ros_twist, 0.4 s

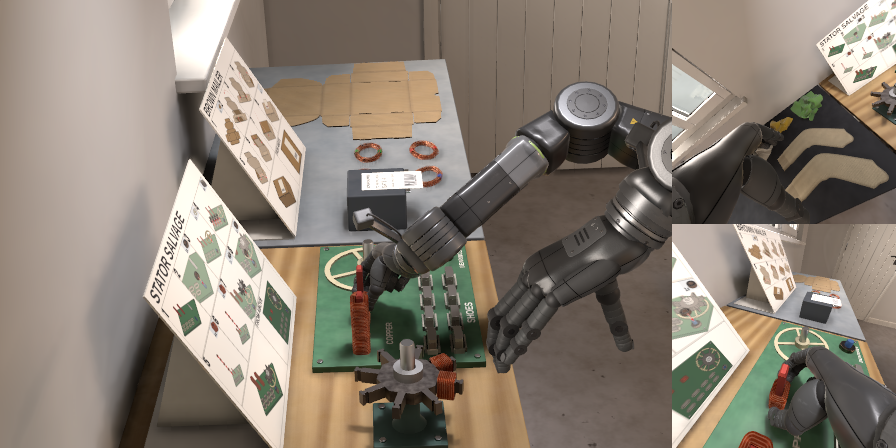R 707 -331 51, 49 -3 -87, -4 -100 2, 44, tips 15 17 124, 24 76 125, 7 76 125, -10 41 60, -22 39 55. L 527 283 360, -1 0 -100, -100 0 1, 96, tips 15 12 123, 21 -106 124, 4 -106 125, -13 -107 122, -28 -104 102. Base. Camera 723 1145 939, 1 -89 -45, -100 1 -5

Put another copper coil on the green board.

right_twist: {linear: {x: -0.042, y: 0.003, z: 0.035}, angular: {x: 0.00, y: 0.00, z: 0.00}}
right_gripper: {position: 0.045}
right_thumb: {thumb_x: 0.000, thumb_y: 0.000, thumb_z: 0.000}
right_index: {index_x: 0.000, index_y: 0.000, index_z: 0.000}
right_middle: {middle_x: 0.000, middle_y: 0.000, middle_z: 0.000}
right_ring: {ring_x: 0.000, ring_y: -0.003, ring_z: 0.011}
right_little: {little_x: 0.002, little_y: 0.000, little_z: 0.003}
left_twist: {linear: {x: 0.000, y: 0.000, z: 0.000}, angular: {x: 0.00, y: 0.00, z: 0.00}}
left_gripper: {position: 0.096}
left_thumb: {thumb_x: 0.000, thumb_y: 0.000, thumb_z: 0.000}
left_index: {index_x: 0.000, index_y: 0.000, index_z: 0.000}
left_middle: {middle_x: 0.000, middle_y: 0.000, middle_z: 0.000}
left_ring: {ring_x: 0.000, ring_y: 0.000, ring_z: 0.000}
left_little: {little_x: 0.000, little_y: 0.000, little_z: 0.000}
cmd_vel: {linear: {x: 0.000, y: 0.000}, angular: {z: 0.000}}
